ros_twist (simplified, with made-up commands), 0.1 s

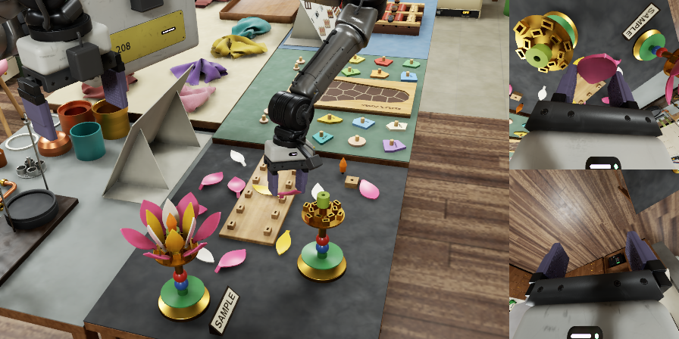R 468 -388 650, 0 0 -100, 0 100 0, 94. L 406 78 247, 8 -20 -98, -52 -84 13, 52. Base. Camera 1073 -701 975, -58 60 -55, 74 68 -5

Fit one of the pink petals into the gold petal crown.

right_twist: {linear: {x: 0.000, y: 0.000, z: 0.000}, angular: {x: 0.00, y: 0.00, z: 0.00}}
right_gripper: {position: 0.094}
left_twist: {linear: {x: 0.232, y: 0.058, z: 0.026}, angular: {x: 0.10, y: -0.48, z: -0.52}}
left_gripper: {position: 0.045}
cmd_vel: {linear: {x: 0.000, y: 0.000}, angular: {z: 0.00}}
